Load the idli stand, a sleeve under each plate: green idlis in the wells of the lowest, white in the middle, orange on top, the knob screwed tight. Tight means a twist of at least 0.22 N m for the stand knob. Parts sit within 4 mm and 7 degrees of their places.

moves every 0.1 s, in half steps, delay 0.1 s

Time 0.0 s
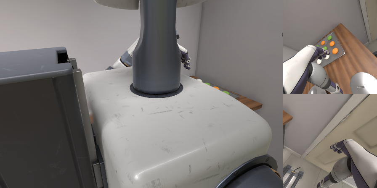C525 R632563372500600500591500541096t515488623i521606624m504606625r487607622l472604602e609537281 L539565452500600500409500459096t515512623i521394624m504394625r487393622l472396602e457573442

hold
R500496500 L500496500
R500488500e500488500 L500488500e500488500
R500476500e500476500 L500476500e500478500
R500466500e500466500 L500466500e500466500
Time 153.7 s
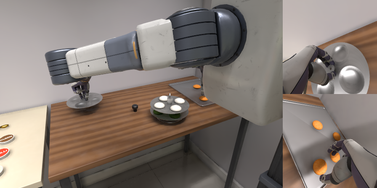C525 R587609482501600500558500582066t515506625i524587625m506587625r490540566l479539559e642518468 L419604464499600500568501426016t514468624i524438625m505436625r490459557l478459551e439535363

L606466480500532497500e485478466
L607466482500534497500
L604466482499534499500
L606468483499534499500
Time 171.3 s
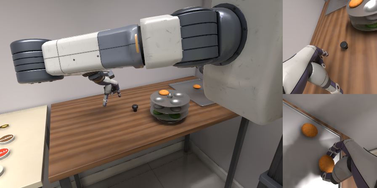C525 R606620489500600500599500517046t515514624i523576625m506575625r490540562l479540556e644525466 L456601444500600500447500415071t515512623i515396624m506456575r490459566l479460559e435528347

R493478493500496500500
R481456485500490500500
R461444468500482500500
R443444450500476500500
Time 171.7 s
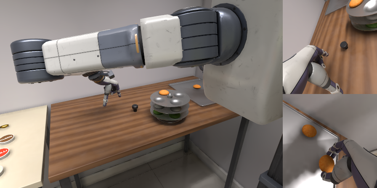C525 R601612486500600500597500524046t515514624i523576625m506575625r490541561l479540555e645521467 L456601444500600500447500415071t515512623i515396624m506456575r490459566l479460559e435528347

R433446440500470500500
R430448440500468500500
R430452440499466499500
R430456440499464499500
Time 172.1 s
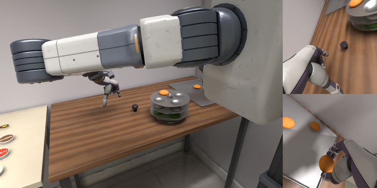C525 R586601473500600500589500546046t515514624i523576625m506575625r490541561l479540555e636517469 L456601444500600500447500415071t515512623i515396624m506456575r490459566l479460559e435528347

R431462439500464500500
R431466439500464500500
R429468439500464500500e418466501
R429474439500466500500e411452497
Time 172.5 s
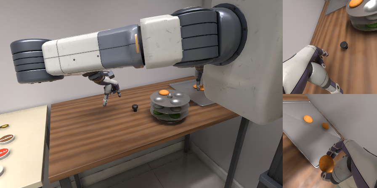C525 R571593460500600500573500569046t515514624i523576625m506575625r490541561l479540555e621512470 L456601444500600500447500415071t515512623i515396624m506456575r490459566l479460559e435528347

R429478439500466500500
R426480436500464500500e409470484
R426486433499466501500e402466474
R424490432499466501500e408478471
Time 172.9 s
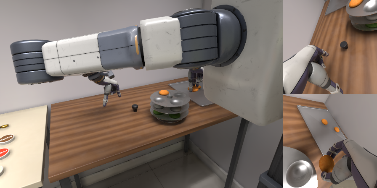C525 R555589446500600501552500585046t515514624i523576625m506575625r490541561l479540555e600504467 L456601444500600500447500415071t515512623i515396624m506456575r490459566l479460559e435529347

R423494433500468500500e411496469
R424500434499470499500
R429510439500474500500
R443522450499478501500e443534475
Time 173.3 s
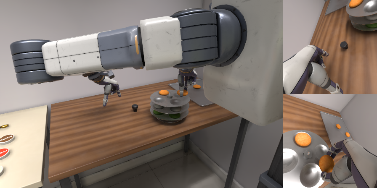C525 R538589432501600501532499595046t515514624i523576625m506575625r490541561l479540555e581505460 L456601444500600500447500415071t515512623i515396624m506456575r490459566l479460559e435529347

R467528471499486501500e476548493
R489530492e493546499
R500520500
hold
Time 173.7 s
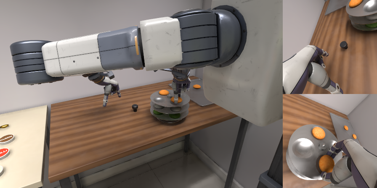C525 R534595429500600500526500596046t515514624i523576625m506575625r490541561l479540555e577513459 L456601444500600500447500415071t515512623i515396624m506456575r490459566l479460559e435529347

hold
hold
Rt501503500i500498500
R501498501t500501500i500499500m500499500
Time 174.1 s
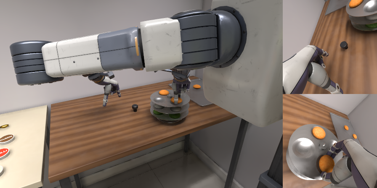C525 R534595429500600500526500596046t515514624i523576625m506575625r490541561l479540555e577513459 L456601444500600500447500415071t515512623i515396624m506456575r490459566l479460559e435529347

Rt500499500i500501500m500501500
Rt500497500i500504500m500504500
Rt500495500i500506500m500506500
Rt500491500i500510500m500511500r500500502l500500502
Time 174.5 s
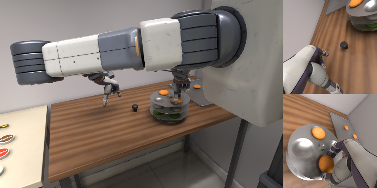C525 R534594429500600500526500596053t515511624i524579625m506578625r490541561l479540555e577513459 L456601444500600500447500415071t515512623i515396624m506456575r490459566l479460559e435529347

Rt500495500l500499502
Rl500499503
R503480508500502500500r500500502
R510456518500504500500l500500502
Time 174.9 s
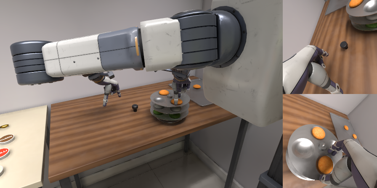C525 R534593429500600500527500596066t515506624i524587625m506587625r490541563l479539558e578512459 L456601444500600500447500415071t515512623i515396624m506456575r490459566l479460559e435529347

R525460546500510500500r500500502
R542478577500516500500r500500502l500500501
R553496594500520500500
R555506598500522500500
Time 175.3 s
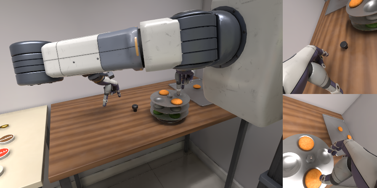C525 R542587443500600500537500593066t515506624i524587625m506587625r490541566l479539559e593507465 L456601444500600500447500415071t515512623i515396624m506456575r490459566l479460559e435529347

R554512597500522500500
R552514596500524500500
R552516596501526499500
R554518597501526499500
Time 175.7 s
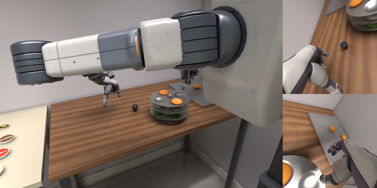C525 R554590464500600500553500585066t515506624i524587625m506587625r490541566l479539559e610507469 L456601444500600500447500415071t515512623i515396624m506456575r490459566l479460559e435529347

R552518596500526500500
R552518596500526500500
R552518596500526500500
R552518596503526500500
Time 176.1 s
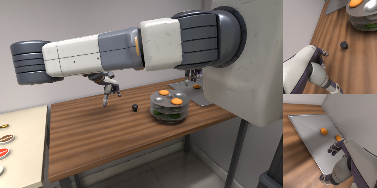C525 R566594485500600499569501573066t515506624i524587625m506587625r490541566l479539559e622509470 L456601444500600500447500415071t515512623i515396624m506456575r490459566l479460559e435529347

R552518596503526500500
R554520597500526500500e523508500
R551522594500524500500
R552522596500524500500
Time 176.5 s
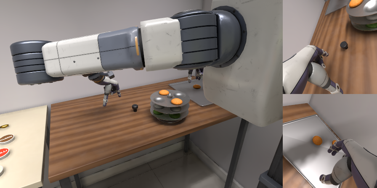C525 R578598506500600499581500558066t515506624i524587625m506587625r490541566l479539559e627512470 L456600444500600500447500415071t515512623i515396624m506456575r490459566l479460559e435529347

R551526594501522499500
R549532593503520500500
R541538576501516501500
R530542555500514500500
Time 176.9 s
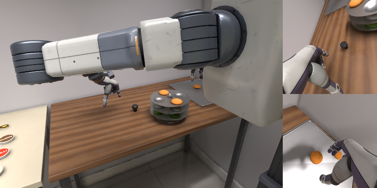C525 R589605525500600499589501545066t515506624i524587625m506587625r490541566l479539559e626519470 L456601444500600500447500415071t515512623i515396624m506456575r490459566l479460559e435529347

R514528528
R504512510503502500500
hold
hold
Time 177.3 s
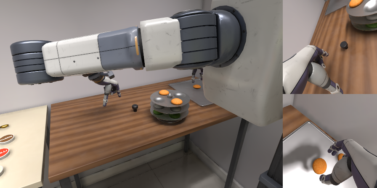C525 R591609528500600500591500542066t515506624i524587625m506587625r490541566l479539559e624522470 L456601444500600500447500415071t515512623i515396624m506456575r490459566l479460559e435529347

R496524501
R494548503
R493554502
R497542500500502500500
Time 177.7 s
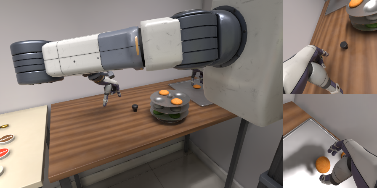C525 R590617529500600500591500542066t515506624i524587625m506587625r490541566l479539559e621527470 L456601444500600500447500415071t515512623i515396624m506456575r490459566l479460559e435529347

R499526499
hold
hold
hold
Rt500512500i500487500m500488500
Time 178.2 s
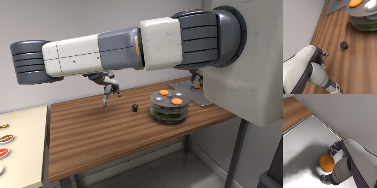C525 R590620529500600500591500542066t515506624i524587625m506587625r490541566l479539559e619529470 L456601444500600500447500415071t515512623i515396624m506456575r490459566l479460559e435529347

Rt500513500
Rt500512500i500488500m500488500
Rt500501500i500501500m500500499
Rt500502500i500501500r500500498l500500498
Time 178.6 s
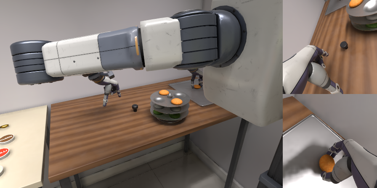C525 R590620529500600500591500542047t515515625i524576625m506577626r490541566l479539559e619529470 L456601444500600500447500415071t515512623i515396624m506456575r490459566l479460559e435529347

Rt500505499i500499499m500499499r500500497
Ri500497500l501500497
Rm500497500r500500497
Rt500503500l500501498
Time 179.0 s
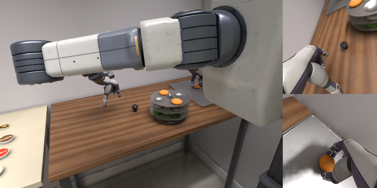C525 R590620529500600500591500542047t515516624i524578625m506578625r491541563l479539557e619529470 L456601444500600500447500415071t515512623i515396624m506456575r490459566l479460559e435529347

Rr499501498
hold
R496488493500498500500
R487466482500494500500
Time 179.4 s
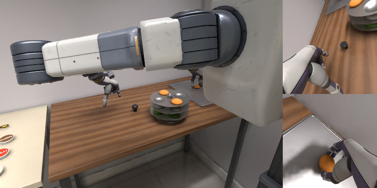C525 R590620528500600500591500542047t515515624i524577626m506577625r490541561l478540555e620529470 L456601444500600500447500415071t515512623i515396624m506456575r490459566l479460559e435529347

R470450462500490500500
R451450438500484500500
R440456424500480500500
R435460417500478500500
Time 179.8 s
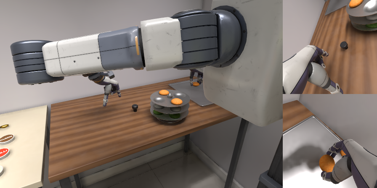C525 R582610519500600500587500550047t515515624i524577626m506577625r490541561l478540555e623520470 L456601444500600500447500415071t515512623i515396624m506456575r490459566l479460559e435529347

R434462416499476499500
R434464416499474499500
R434466416500474500500e470472499
R432466415500474500500e463470498 Le500498500
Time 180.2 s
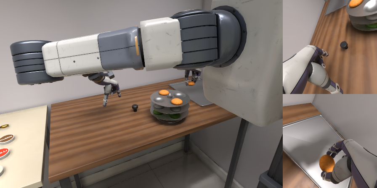C525 R568602501500600501576499565047t515515624i524577626m506577625r490541561l478540555e618514470 L456601444500600500447500415071t515512623i515396624m506456575r490459566l479460559e435528347

R434466416497474500500
R435466415497472500500
R434464416500472500500t501504500
R434466416500472500500
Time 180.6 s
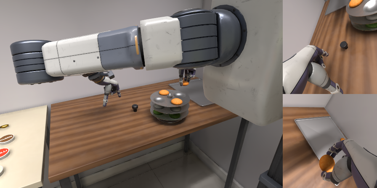C525 R553594483500600500561500579047t515515624i524577626m506577625r490541561l478540555e609509469 L456601444500600500447500415071t515512623i515396624m506456575r490459566l479460559e435529347

R434466416500472500500
R434466416499472501500
R434466416497472500500
R434466416499474499500
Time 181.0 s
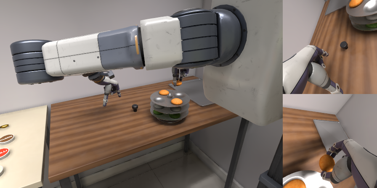C525 R538587465500600501543500590047t516515625i524577626m506577625r490541561l478540555e596505466 L456601444500600500447500415071t515512623i515396624m506456575r490459566l479460559e435529347

R434468416500474500500
R432470415500474500500
R434480416500476500500
R434494416499478501500e429520464
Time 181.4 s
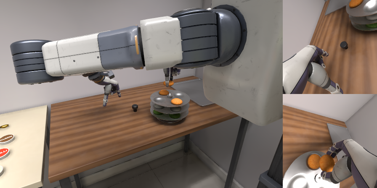C525 R524580447500600501525499597047t516515625i524577626m506577625r490541561l478540555e581502460 L456601444500600500447500415071t515512623i515396624m506456575r490459566l479460559e435529347

R450524434499480501500e450564479
R476564471500482500500e486602500 Le500502500
R496578493500486500500e509608508
R503562503e516586507
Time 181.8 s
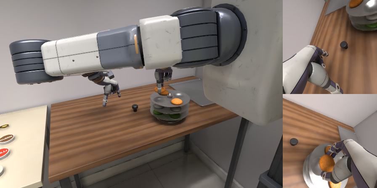C525 R515588435501600501511499599047t516515625i524577626m506577625r490541561l478540555e575520458 L456601444500600500447500415071t515512623i515396624m506456575r490459566l479460559e435529347

R501534501499498501500e511550503
R500514500
hold
hold
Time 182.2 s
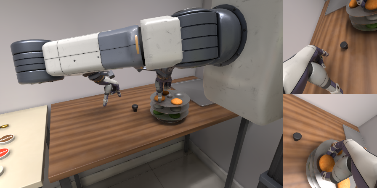C525 R515595436500600500509500600047t516515625i524577626m506577625r490541561l478540555e577527458 L456600444500600500447500415071t515512623i515396624m506456575r490459566l479460559e435529347

hold
hold
hold
R501500499
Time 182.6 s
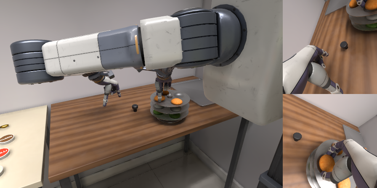C525 R515595436500600500509500600047t516515625i524577626m506577625r490541561l478540555e577527458 L456601444500600500447500415071t515512623i515396624m506456575r490459566l479460559e435529347

hold
hold
hold
R500498500t500502500i500499500m500499500e504510501
Rt500499500i500499500m500499500e503512500
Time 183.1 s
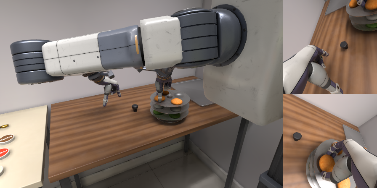C525 R515595436500600500509500600047t516515625i524577626m506577625r490541561l478540555e577528458 L456601444500600500447500415071t515512623i515396624m506456575r490459566l479460559e435529347

R500498500t500498500i500502500m500502500
Rt500496500i500505500m500505500
Rt500491500i500511500m500510500r500500501l500500501
Rt500493500i500509500r500500502l500500502
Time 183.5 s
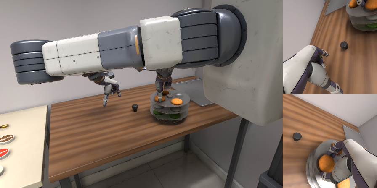C525 R515595436500600500509500600053t515512625i524580626m506580625r490541561l478540555e577528458 L456601444500600500447500415071t515512623i515396624m506456575r490459566l479460559e435529347

hold
R501494501r500500502l500500502
R507472507500504500500r500500502e503466506
R520454517500508500500e509430511
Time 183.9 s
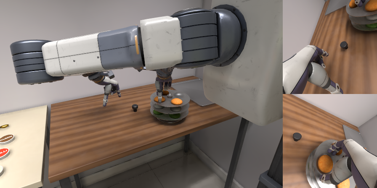C525 R515594436500600500509500600066t515506625i524588626m506587625r490541563l478540558e578525459 L456601444500600500447500415071t515512623i515396624m506456575r490459566l479460559e435528347

R547456538500518500500r500500502e533428524
R573470557500526500500r500499501l501499501e556434529
R583484570500532500500r500499501e568452530
R584494571500534500500r500499501e577476530
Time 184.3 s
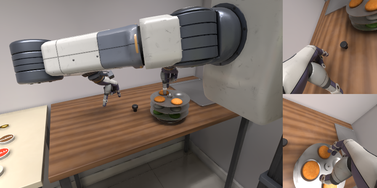C525 R527585445500600500524500597066t515506625i524588626m506587625r490541565l478540559e589511464 L456601444500600500447500415071t515512623i515396624m506456575r490459566l479460559e435529347

R583504567500534497500e570476523
R583508567500536497500e567472518
R581512568500538500500e571486516
R580514567500538500500
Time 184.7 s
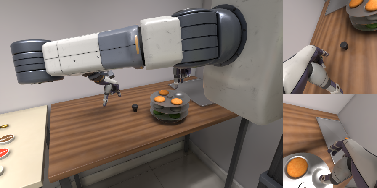C525 R545586459500600500549500587066t515506625i524588626m506587625r490540566l479539559e604507468 L456601444500600500447500415071t515512623i515396624m506456575r490459566l479460559e435529347

R580516567501538499500
R577516561501536499500
R577518561500538500500
R576518563500538500500
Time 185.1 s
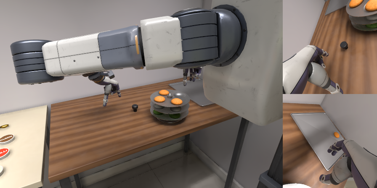C525 R563590473500600500571500570066t515506625i524588626m506587625r490540566l479539559e620509470 L456601444500600500447500415071t515512623i515396624m506456575r490459566l479460559e435529347

R576518563500538500500
R576518563501538499500
R576518563501536499500
R577518564500536500500
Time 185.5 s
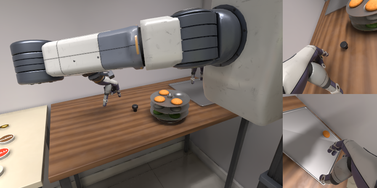C525 R579594487500600500588500547066t515506625i524588626m506587625r490540566l479539559e632512469 L456601444500600500447500415071t515512623i515396624m506456575r490459566l479460559e435529347

R579520566500538500500
R583520567500538500500
R581522565500536500500
R580524567501534499500e521512495
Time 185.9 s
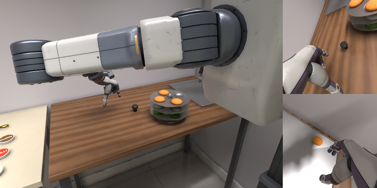C525 R597598500500600500598500521066t515506625i524588626m506587625r490540566l479539559e642515468 L456601444500600500447500415071t515512623i515396624m506456575r490459566l479460559e435529347

R581530568501532499500e518520496 Le500498500
R574532561500530500500e511530497
R560540547500524500500
R541538535503518500500
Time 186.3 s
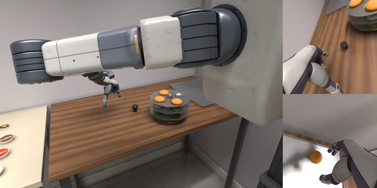C525 R614605514500600499600500497066t515506625i524588626m506587625r490540566l479539559e644521467 L456601444500600500447500415071t515512623i515396624m506456575r490459566l479460559e435528347

R520524517
R504506504501502499500
hold
R500500500500500500500
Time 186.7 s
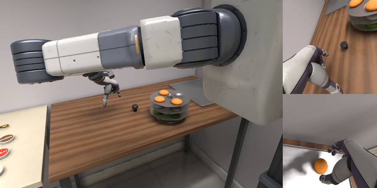C525 R618609517501600500600499491066t515506625i524588626m506587625r490540566l479539559e643523467 L456601444500600500447500415071t515512623i515396624m506456575r490459566l479460559e435528347

R500500500
R500506500
R499528499
R499548499
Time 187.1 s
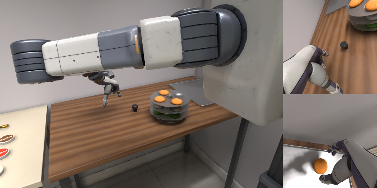C525 R618610517500600500600500491066t515506625i524588626m506587625r490540566l479539559e642524467 L456601444500600500447500415071t515512623i515396624m506456575r490459566l479460559e435528347

R500552500499500501500
R500542500
R500524500
hold
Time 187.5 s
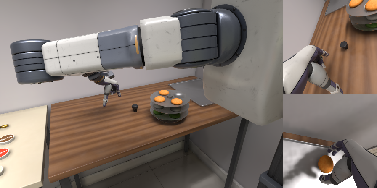C525 R618620517500600499600500491066t515506625i524588626m506587625r490540566l479539559e640529467 L456601444500600500447500415071t515512623i515396624m506456575r490459566l479460559e435528347

hold
Rm500499500
Rt500511500i500489500m500488500
hold
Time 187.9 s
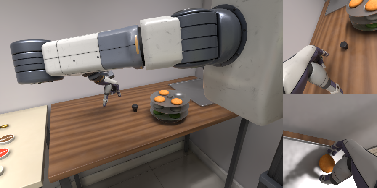C525 R618620517500600500600500491066t515506625i524588626m506587625r490540566l479539559e640529467 L456601444500600500447500415071t515512623i515396624m506456575r490459566l479460559e435528347

Rt499511500i500489500m500488500
Rt499503500i500494500m500495500
Rt500501500i500499500m500499500
Rt501503499r500501498l500500498
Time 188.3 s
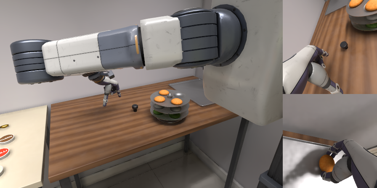C525 R618620517500600500600500491047t515514625i524576626m506576626r490540566l479539559e640529467 L456601444500600500447500415071t515512623i515396624m506456575r490459566l479460559e435528347

Rt501506499i499498499m500497499r500500497
Rl501500497
Ri499496499r500500497l501501498
Ri500497500
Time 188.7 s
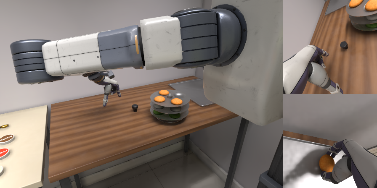C525 R618620517500600500600500491046t516515624i524576625m506576625r490540563l479539557e640529467 L456601444500600500447500415071t515512623i515396624m506456575r490459566l479460559e435528347

Rr500501498l500501499
R493486493500498500500l500500499
R481464485500492500500
R463452467500484500500
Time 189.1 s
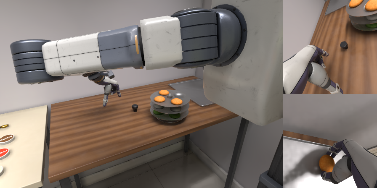C525 R617618516500600500600500493046t516515624i524576626m506576625r490541561l479540555e641527467 L456601444500600500447500415071t515512623i515396624m506456575r490459566l479460559e435528347

R443454444500476500500
R427460432501470499500
R424464429500468500500
R423468427500464500500e480472506
